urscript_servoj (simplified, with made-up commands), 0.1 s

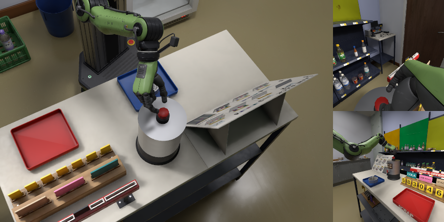R joints 32 33 88 -83 86, 637 -460 1146, 55 8 -83, 13 -99 0, 15, tips 16 27 123, 16 69 124, 6 44 73, -10 40 65. Torso joints 863. Base. Camera 918 -890 2058, -24 41 -88, 76 64 9
servoj([0.5568, 0.5675, 1.5403, -1.4519, 1.4988])
rq_move(216)
set_thumb([0.016, 0.027, 0.123])
set_index([0.016, 0.069, 0.124])
set_middle([0.006, 0.044, 0.073])
set_ring([-0.010, 0.040, 0.065])
set_torso([0.863])
set_base([0.000, 0.000, 0.0000])

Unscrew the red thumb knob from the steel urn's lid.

servoj([0.5352, 0.5493, 1.4744, -1.3413, 1.4794])
rq_move(186)
set_thumb([0.015, 0.018, 0.124])
set_index([0.015, 0.075, 0.126])
set_middle([0.006, 0.044, 0.074])
set_ring([-0.010, 0.040, 0.066])
